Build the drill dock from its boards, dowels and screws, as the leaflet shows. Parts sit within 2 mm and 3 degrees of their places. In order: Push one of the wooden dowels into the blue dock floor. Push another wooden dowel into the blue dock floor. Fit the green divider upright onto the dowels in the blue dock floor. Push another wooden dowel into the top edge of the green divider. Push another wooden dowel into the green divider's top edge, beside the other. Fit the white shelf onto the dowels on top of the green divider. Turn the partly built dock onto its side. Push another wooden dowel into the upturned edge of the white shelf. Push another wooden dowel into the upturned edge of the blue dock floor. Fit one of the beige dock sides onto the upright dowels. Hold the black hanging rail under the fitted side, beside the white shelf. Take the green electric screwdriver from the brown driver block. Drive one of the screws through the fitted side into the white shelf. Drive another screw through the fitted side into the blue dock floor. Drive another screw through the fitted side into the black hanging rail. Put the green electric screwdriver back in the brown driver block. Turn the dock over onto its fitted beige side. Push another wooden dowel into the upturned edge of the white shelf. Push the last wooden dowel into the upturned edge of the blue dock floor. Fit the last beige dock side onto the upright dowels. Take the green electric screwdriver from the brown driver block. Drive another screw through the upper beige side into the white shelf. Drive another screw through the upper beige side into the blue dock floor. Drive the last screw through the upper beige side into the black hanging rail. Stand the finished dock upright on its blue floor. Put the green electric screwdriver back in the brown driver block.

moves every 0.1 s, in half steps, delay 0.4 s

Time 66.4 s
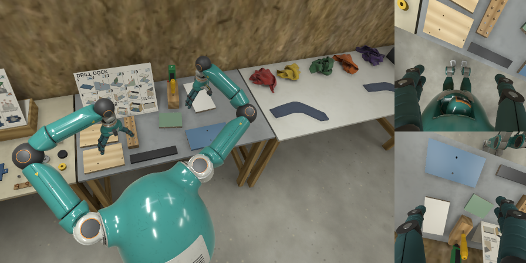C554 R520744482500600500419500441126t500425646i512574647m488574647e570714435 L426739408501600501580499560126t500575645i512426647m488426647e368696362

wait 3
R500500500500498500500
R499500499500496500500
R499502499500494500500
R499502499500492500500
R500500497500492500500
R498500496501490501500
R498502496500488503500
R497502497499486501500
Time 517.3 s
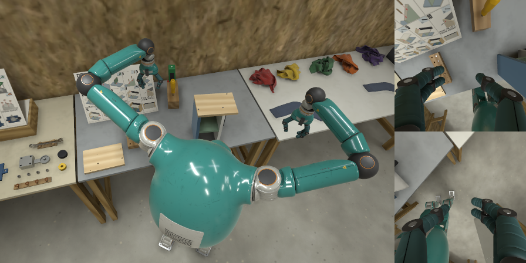C554 R624729421500600499591500459040t500471645i512528647m488528647e653681355 L454731490500600501599500487058t500538646i512463647m488463647e405681436

B457539470
B457539470
B458538470
B460537471
B462535473
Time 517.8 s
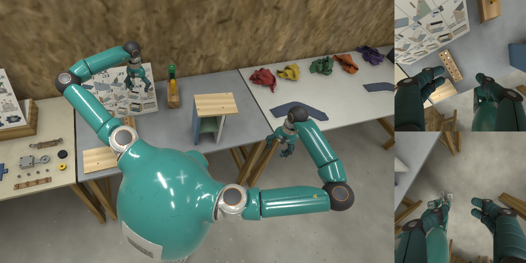C554 R600729396500600499586500449040t500471645i512528647m488528647e622681327 L439731485501600501597500476058t500538646i512463647m488463647e384681437

B463533474
B465531476
B468529478
B471526479
B474523481
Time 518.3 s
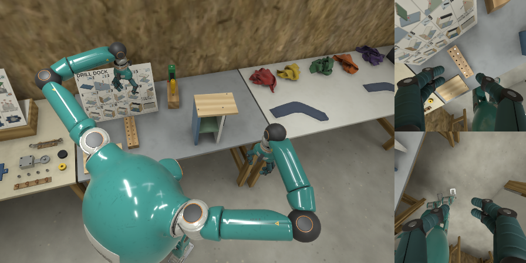C554 R575729375500600499580500440040t500471645i512528647m488528647e589681304 L425731482501600501594500465058t500538646i512463647m488463647e365681440

B478520484
B481517487
B485513489
B488510492
B492507495
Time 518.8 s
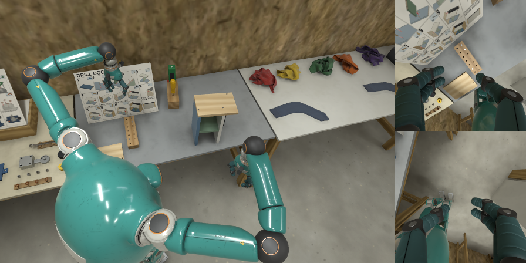C554 R556729362500600499575500434040t500471645i512528647m488528647e562681289 L415731480501600501591500458058t500538646i512463647m488463647e351681443

hold
hold
hold
hold
hold
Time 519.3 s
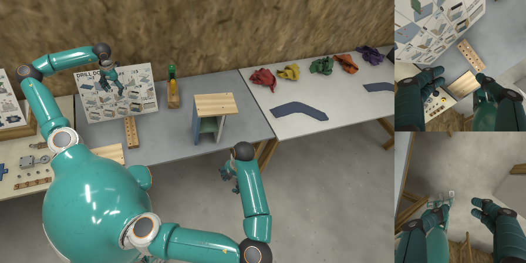C554 R547729357500600499573500431040t500471645i512528647m488528647e550681283 L410731479501600501589500455058t500538646i512463647m488463647e344681445

R503502508502504510500
R511508521504508522500
R517514529503512535500
R520516534505516542500
R518518537505518545500
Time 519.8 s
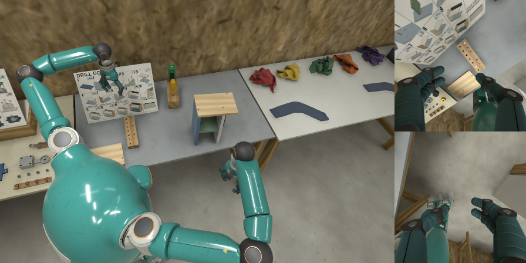C554 R548729357499600500573501431040t500471645i512528647m488528647e550681283 L411731479501600501589500455058t500538646i512463647m488463647e344681445

R515518535504518544500
R513518533501520544500
R510520533501522544500
R509520532500524543500
R507520531497524543500
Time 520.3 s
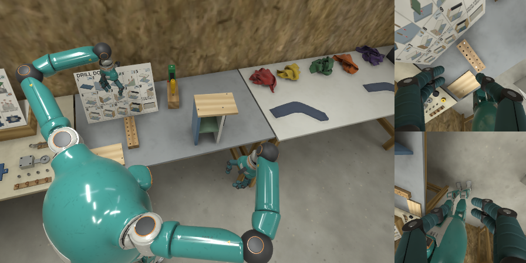C554 R551733366463593506557528423040t500471645i512528647m488528647e553686290 L411731479501600501589500455058t500538646i512463647m488463647e344681445

R503520530495524541500
R502520528494524543500
R500520527492524541500
R500522527491526540500
R497520527491526540500
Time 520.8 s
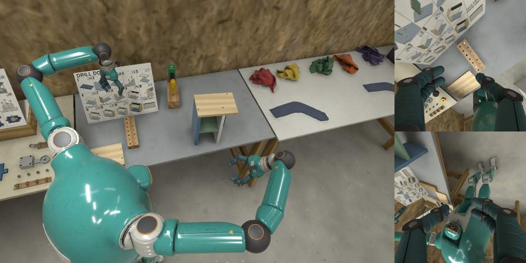C554 R553737375431571517524544413040t500471645i512528647m488528647e556696299 L411731479501600501589500455058t500538646i512463647m488463647e344681445

R494520524490526542500
R491520525488526540500
R491522525487526539500e499532501
R491522525485524540500e499532499
R490522523485524540500e497534492
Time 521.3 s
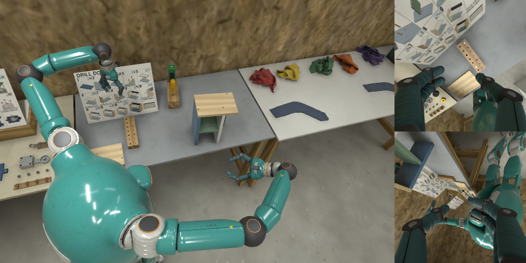C554 R552742383414541531486538409040t500471645i512528647m488528647e557708306 L411731479501600501589500455058t500538646i512463647m488463647e344681445

R487524523482524541500
R487516523484524539500
R483524522481524539500
R483522522481524539500
R483520522481524539500
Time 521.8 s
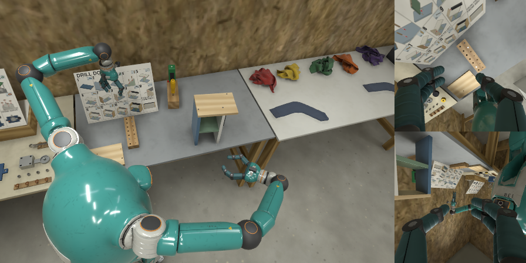C554 R550747390413513548454514412040t500471645i512528647m488528647e556718306 L411731480501600501589500455058t500538646i512463647m488463647e344681445

R483522522479522538500
R483524522479522538500
R481522524479522538500
R481522524478522539500
R481522524478520539500
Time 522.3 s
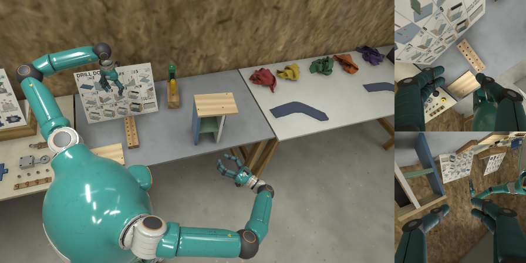C554 R545752397425493565437478425040t500471645i512528647m488528647e555726300 L411731479501600501589500455058t500538646i512463647m488463647e344681445

R480524525477520538500e496512486
R480522528477520538500
R482524529477518538500
R482524529477518538500
R485524532477518538500
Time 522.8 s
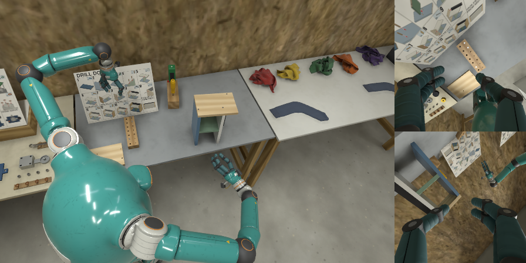C554 R541758404444483581440441446040t500471645i512528647m488528647e553732294 L411731479501600501589500455058t500538646i512463647m488463647e344681445

R488526537475518540500
R491526543475518540500
R496526547477518541500
R506530556477516541500
R515532564477516538500
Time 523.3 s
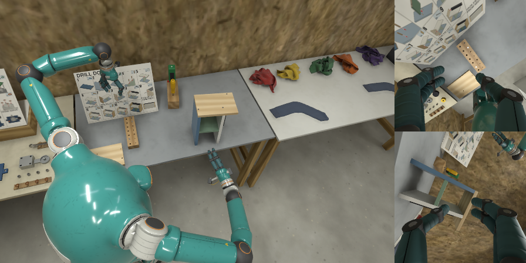C554 R537764413465486593461413472040t500471645i512528647m488528647e552737293 L411731479501600501589500455058t500538646i512463647m488463647e344681445

R517524571483512528500e493514558
R512518570488508519500e494506567
R506508562
R500502545497502503500
R497500524
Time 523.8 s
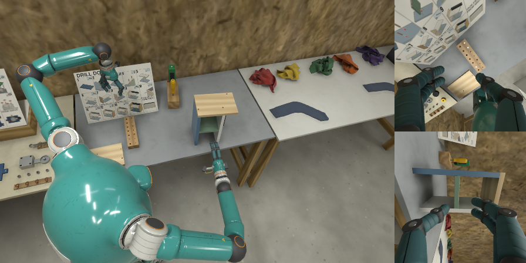C554 R539772429482497598494400496040t500471645i512528647m488528647e549745300 L411731479501600501589500455058t500538646i512463647m488463647e344681445

hold
hold
hold
hold
hold
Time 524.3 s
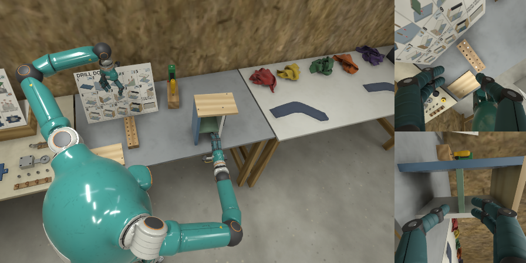C554 R539774441485500599500400500040t500471645i512528647m488528647e547746313 L411731480501600501589500455058t500538646i512463647m488463647e344681445

R503500500
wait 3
R496498513
R493498529
R491498543499500499500
R489498552
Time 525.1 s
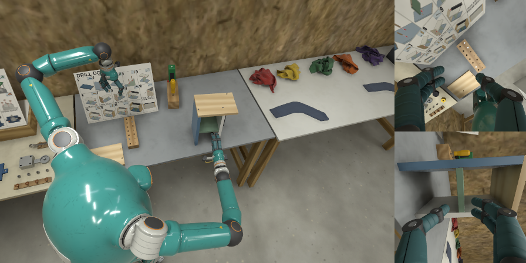C554 R540774441485500599500400500040t500471645i512528647m488528647e547746314 L411731479501600501589500455058t500538646i512463647m488463647e344681445

R488496556
R490498556500500500500
R492498557
R490500556
R492500551
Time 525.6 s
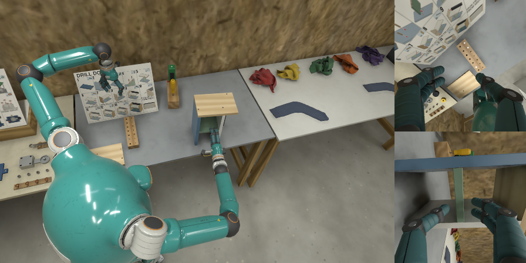C554 R537773451485500599500400500040t500471645i512528647m488528647e545746322 L411731479501600501589500455058t500538646i512463647m488463647e344681445

R494500543
R495498533
R496500523
hold
R500500503
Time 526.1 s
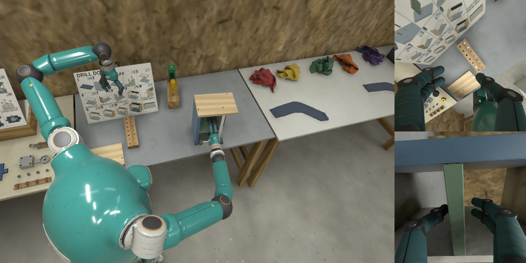C554 R535773466484500599500400500040t500471645i512528647m488528647e539744338 L411731480501600501589500455058t500538646i512463647m488463647e344681445

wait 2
Rt500504500i500495500m500495500
Rt500505500i500494500
Rm500495500
Rt500505500i500494500m500494500
Rt500505500i500494500m500495500
